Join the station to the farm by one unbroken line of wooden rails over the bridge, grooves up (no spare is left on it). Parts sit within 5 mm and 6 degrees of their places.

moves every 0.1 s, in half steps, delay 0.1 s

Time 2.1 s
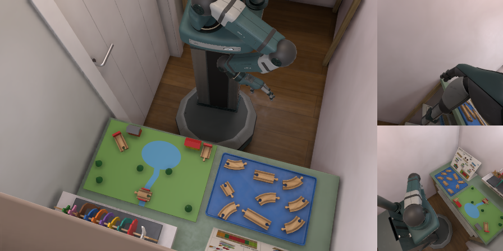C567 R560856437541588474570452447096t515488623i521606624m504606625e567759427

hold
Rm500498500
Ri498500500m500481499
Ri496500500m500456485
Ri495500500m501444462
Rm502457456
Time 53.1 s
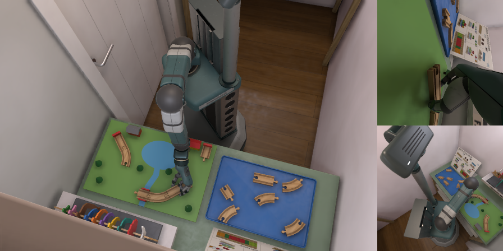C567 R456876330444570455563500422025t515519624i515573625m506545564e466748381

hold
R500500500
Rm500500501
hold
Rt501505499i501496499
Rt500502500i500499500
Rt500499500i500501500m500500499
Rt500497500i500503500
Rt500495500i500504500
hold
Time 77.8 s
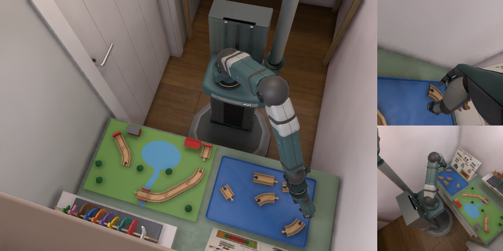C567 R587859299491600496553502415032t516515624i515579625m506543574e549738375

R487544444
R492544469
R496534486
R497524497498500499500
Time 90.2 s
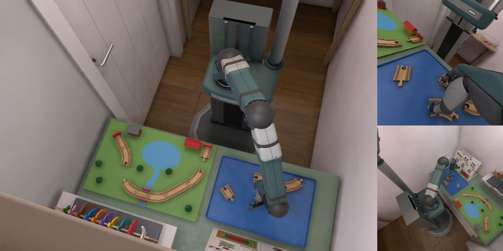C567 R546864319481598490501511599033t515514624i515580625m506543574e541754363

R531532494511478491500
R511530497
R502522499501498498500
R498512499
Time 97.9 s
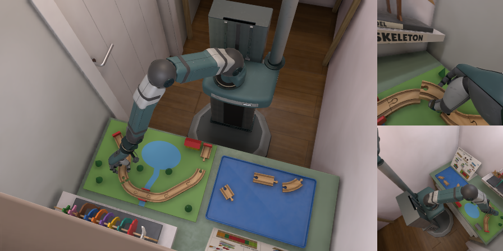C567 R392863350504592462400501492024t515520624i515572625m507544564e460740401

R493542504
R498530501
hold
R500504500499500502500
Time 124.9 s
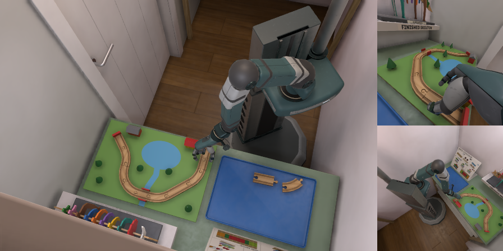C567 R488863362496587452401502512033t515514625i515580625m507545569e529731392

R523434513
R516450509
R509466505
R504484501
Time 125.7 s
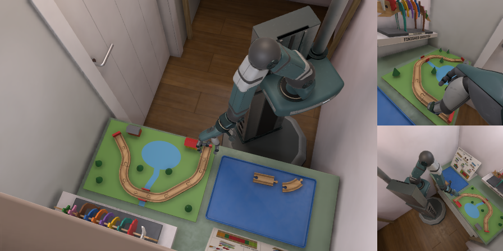C567 R493847365495588452401501512032t515515625i515579625m507544574e543717399

hold
hold
hold
hold
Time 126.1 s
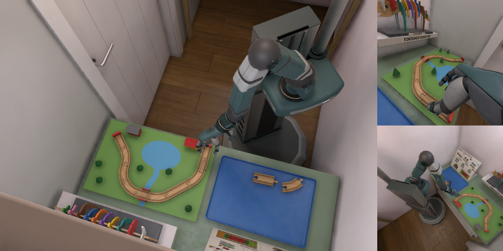C567 R493847365495588452401501512032t515515625i515579625m507544574e543717399

hold
hold
hold
hold
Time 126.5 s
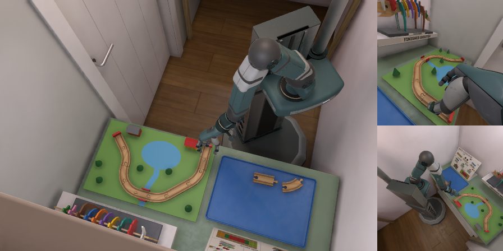C567 R493847365495588452401501512032t515515625i515579625m507544574e543717399

done
